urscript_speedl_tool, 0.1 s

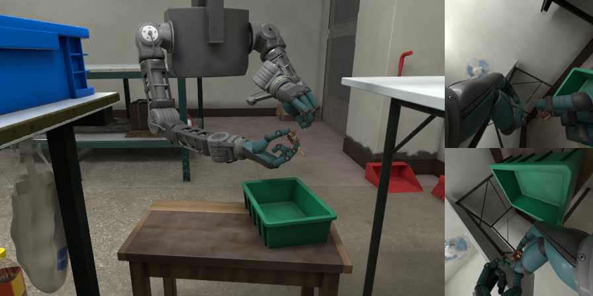R 169 206 744, 68 -66 -30, 51 73 -46, 14, tips 16 28 124, 16 68 125, 6 45 62, -10 43 56. L 213 172 724, 49 77 -40, 2 46 89, 2, tips 17 -34 106, 18 -58 108, 6 -44 67, -10 -41 60. Base. Camera 814, 0 29 96, 100 2 0

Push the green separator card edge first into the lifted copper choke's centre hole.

speedl(in_tool([0.000, 0.000, 0.000, 0.00, 0.00, 0.00]), a=5) # right
rq_move(255) # right
set_thumb([0.000, 0.000, 0.000]) # right
set_index([0.000, 0.000, 0.000]) # right
set_middle([0.000, 0.000, 0.000]) # right
set_ring([0.000, 0.000, 0.000]) # right
speedl(in_tool([-0.001, 0.050, 0.009, 0.00, 0.00, 0.00]), a=5) # left
rq_move(254) # left
set_thumb([0.000, 0.000, 0.000]) # left
set_index([0.000, 0.000, 0.000]) # left
set_middle([0.000, 0.000, 0.000]) # left
set_ring([0.000, 0.000, 0.000]) # left
set_base([0.000, 0.000, 0.00])
